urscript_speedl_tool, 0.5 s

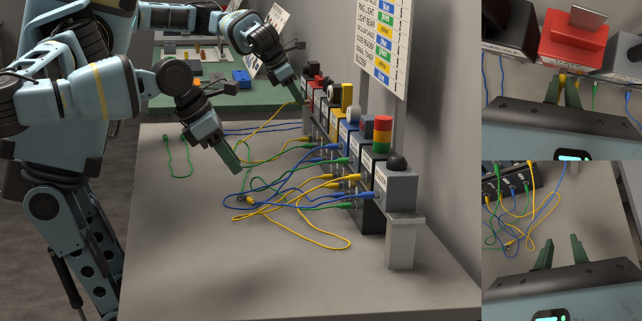R -12 457 1269, 55 83 4, 10 -1 -100, 33. L 170 505 1941, 52 85 5, 11 -1 -99, 13. Base. Camera 649, 0 33 94, 100 0 0

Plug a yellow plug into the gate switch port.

speedl(in_tool([0.000, 0.000, 0.000, 0.00, 0.00, 0.00]), a=5) # right
rq_move(179) # right
speedl(in_tool([-0.002, 0.001, -0.002, 0.00, 0.00, 0.00]), a=5) # left
rq_move(195) # left
set_base([0.000, 0.000, 0.000])
